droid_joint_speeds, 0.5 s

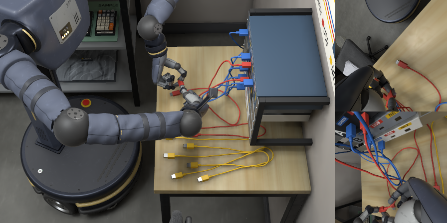R joints 96 26 -116 73 -22 59 -145, 518 5 125, -74 63 -23, 55 36 -75, 12, tips 15 28 124, 15 65 125, 6 43 74, -10 40 66, -21 39 59. L joints 101 28 -109 123 63 -63 -56, 483 43 93, 85 5 -53, 46 43 78, 4, tips 18 -33 106, 18 -60 108, 7 -45 62, -10 -43 56, -22 -42 51. Torso joints 645. Camera 886 -827 1394, -26 49 -84, 90 43 -3

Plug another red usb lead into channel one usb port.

[-0.02, -0.06, -0.03, -0.06, -0.01, 0.02, -0.13, 0.88, 0.000, 0.000, 0.000, 0.000, 0.000, 0.000, 0.000, 0.000, 0.000, 0.000, 0.000, 0.000, 0.000, 0.000, 0.000, 0.02, -0.02, -0.02, 0.00, 0.02, -0.01, -0.10, 1.00, 0.000, 0.000, 0.000, 0.000, 0.000, 0.000, 0.000, 0.000, 0.000, 0.000, 0.000, 0.000, 0.000, 0.000, 0.000, 0.006]
